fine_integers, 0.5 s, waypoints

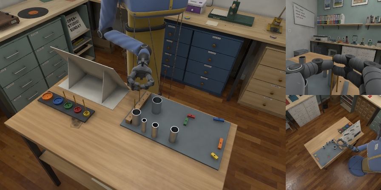R 594 -261 173, 93 -36 -1, -36 -93 0, 0, tips 0 -11 159, 15 9 160, -15 9 160. Base. Camera 1317 -474 853, -68 22 -70, 28 96 3
59419,-26095,17323,20337,-3770,20102,0,0,-1086,15855,1517,894,15994,-1517,880,15972,0,0,0

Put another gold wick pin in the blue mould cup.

67048,-31467,30132,23238,-932,20507,0,0,285,14859,1517,-292,15304,-1517,-199,15315,0,-3,-1
